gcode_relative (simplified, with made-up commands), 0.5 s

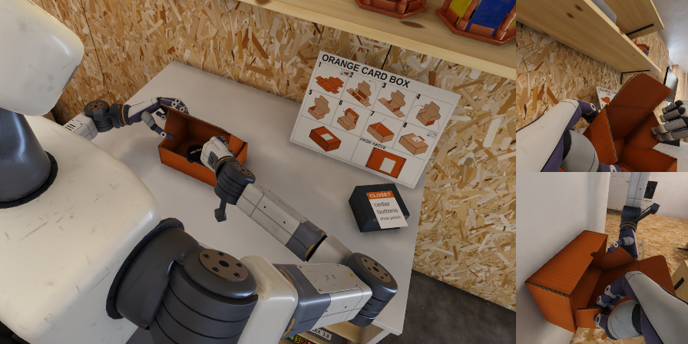R 512 33 123, 86 7 -51, -8 100 0, 0, tips 14 41 124, 21 54 125, 6 54 124, -10 43 56, -22 42 51. L 523 214 124, 14 -91 -38, -77 14 -62, 64, tips 15 -7 125, 24 -87 126, 6 -86 125, -10 -42 56, -22 -42 51. Base. Camera -32 -313 823, 58 27 -77, 50 -86 8

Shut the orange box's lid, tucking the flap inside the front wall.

T1 G91 G1 X-5.8 Y-1.7 Z3.7 A0.0 B0.0 C0.0 S34.8
T1 M100 (thumb) -0.3 -39.7 5.3
T1 M100 (index) 0.9 25.9 5.0
T1 M100 (middle) 0.1 23.0 3.0
T1 M100 (ring) 0.2 0.5 4.4
T1 M100 (little) -0.4 0.0 3.0
T2 G91 G1 X-0.3 Y0.0 Z-0.2 A0.0 B0.0 C0.0 S49.9
